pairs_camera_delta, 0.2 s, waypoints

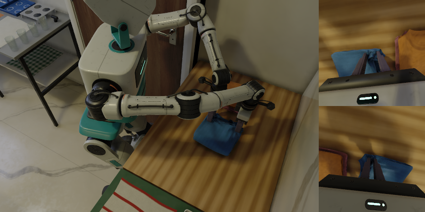R 370 103 1193, 0 64 77, -47 68 -56, 12. L 253 49 1240, 0 64 77, 49 -67 56, 38. Base. Camera 1013, -1 -64 -77

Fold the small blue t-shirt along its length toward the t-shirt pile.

R: position x=+1 y=-2 z=+1 grip=-3 | L: position x=+0 y=-1 z=+1 rotation rx=+0.1 ry=+0.1 rz=+0.0 grip=-10 | base forward=+0 left=+0 turn_left=+0.0
